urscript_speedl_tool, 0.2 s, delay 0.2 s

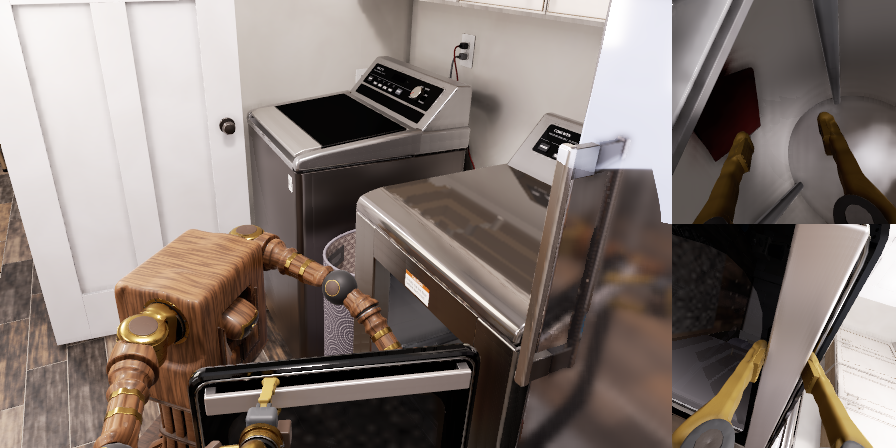R -115 725 742, 1 21 98, -3 -98 21, 40. L 294 1076 1167, 51 59 63, 1 -74 68, 80. Camera 1582, 0 45 89, 100 0 0

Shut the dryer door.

speedl(in_tool([0.000, 0.000, 0.000, 0.00, 0.00, 0.00]), a=5) # right
rq_move(176) # right
speedl(in_tool([0.023, 0.051, -0.211, 0.22, -0.35, 0.31]), a=5) # left
rq_move(51) # left
